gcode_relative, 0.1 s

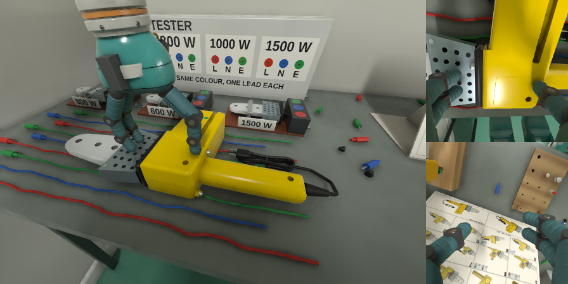R 426 -521 265, 3 1 -100, -37 93 0, 65, tips 0 -42 146, 12 40 147, -12 40 146. L 365 145 77, 1 -8 -100, 0 -100 8, 90, tips 0 55 145, 12 -53 147, -12 -53 147. Base. Head 14 40. Camera 190 20 245, 75 18 -64, 23 -97 0

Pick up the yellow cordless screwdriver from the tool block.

T1 G91 G1 X-1.7 Y-22.0 Z-0.1 A0.2 B-0.2 C-3.3 S64.5
T2 G91 G1 X0.0 Y0.0 Z0.0 A0.0 B0.0 C0.0 S75.1
